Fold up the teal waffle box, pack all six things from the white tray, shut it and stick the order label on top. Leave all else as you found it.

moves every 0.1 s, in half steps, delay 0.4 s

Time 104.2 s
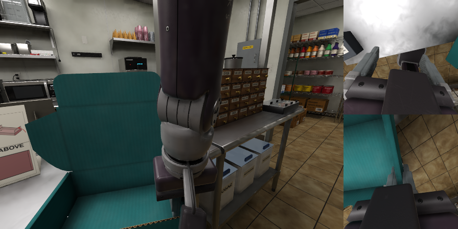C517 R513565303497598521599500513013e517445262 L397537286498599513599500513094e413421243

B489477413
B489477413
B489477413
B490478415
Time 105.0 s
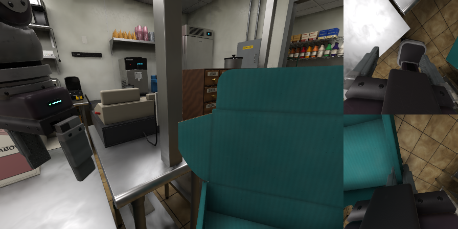C517 R574565259507598520593501463013e558445221 L464537300505599513593500463094e457421255

B491481429
B492483434
B493484439
B494485445
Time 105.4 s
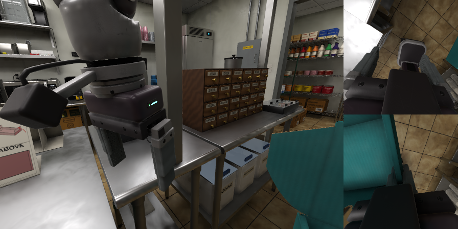C517 R591565234511598518584501445013e566445203 L492537296507599512583501445094e473421254

B494487450
B495489456
B496490463
B496491470
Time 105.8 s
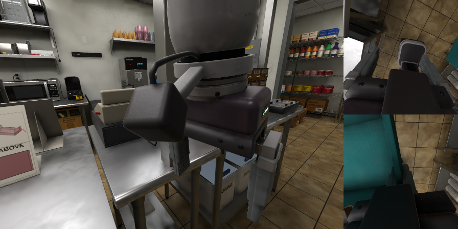C517 R602565206514598516571501430013e572445181 L517537287509599510571501429094e491421250

B497494477
B498496484
B499498491
hold
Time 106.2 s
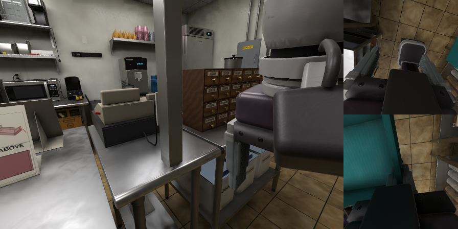C517 R607565185517598513560501420013e573445164 L534537278511599509560501420094e504421244

hold
hold
hold
hold
